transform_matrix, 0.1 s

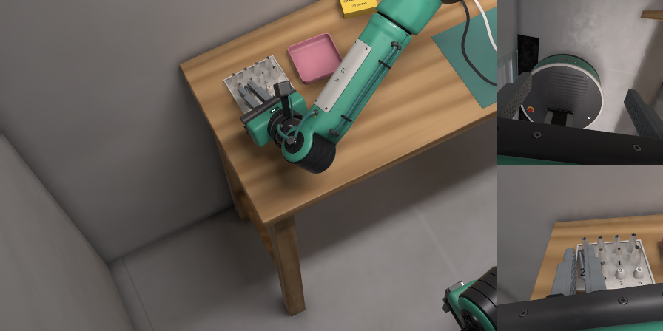R 594 -631 850, 14 -93 -35, -99 -15 1, 10. L 499 -36 929, 0 0 -100, 0 -100 0, 110. Camera 817 134 2186, -11 -42 -90, -90 43 -10
right matrix: 0.060 -0.989 0.137 0.594 -0.342 -0.149 -0.928 -0.631 0.938 0.008 -0.347 0.850; gripper: 0.010
left matrix: 1.000 0.001 -0.002 0.499 0.001 -1.000 0.002 -0.036 -0.002 -0.002 -1.000 0.929; gripper: 0.110

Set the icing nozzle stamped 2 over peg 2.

right matrix: 0.052 -0.988 0.145 0.596 -0.293 -0.154 -0.944 -0.646 0.955 0.006 -0.297 0.836; gripper: 0.008
left matrix: 1.000 0.001 -0.001 0.499 0.001 -1.000 0.001 -0.037 -0.001 -0.001 -1.000 0.929
